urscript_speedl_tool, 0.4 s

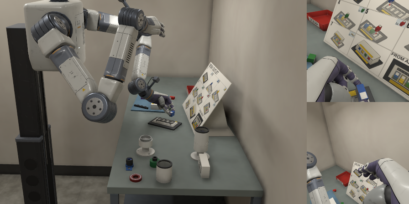R -29 208 1363, -19 63 75, 84 -28 45, 96, tips 15 -12 123, 21 106 124, 4 106 125, -13 107 122, -28 104 102. L 102 628 1576, 57 76 -33, -49 -1 -87, 14, tips 15 -27 124, 16 -66 125, 6 -45 62, -10 -42 56, -22 -42 51. Base. Camera 700, 1 34 94, 100 -2 0

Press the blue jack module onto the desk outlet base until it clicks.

speedl(in_tool([0.000, 0.000, 0.000, 0.00, 0.00, 0.00]), a=5) # right
rq_move(0) # right
set_thumb([0.000, 0.000, 0.000]) # right
set_index([0.000, 0.000, 0.000]) # right
set_middle([0.000, 0.000, 0.000]) # right
set_ring([0.000, 0.000, 0.000]) # right
set_little([0.000, 0.000, 0.000]) # right
speedl(in_tool([-0.006, 0.002, 0.008, -0.02, 0.01, 0.01]), a=5) # left
rq_move(254) # left
set_thumb([0.000, 0.000, 0.000]) # left
set_index([0.000, 0.000, 0.000]) # left
set_middle([0.000, 0.000, 0.000]) # left
set_ring([0.000, 0.000, 0.000]) # left
set_little([0.000, 0.000, 0.000]) # left
set_base([0.000, 0.000, 0.000])
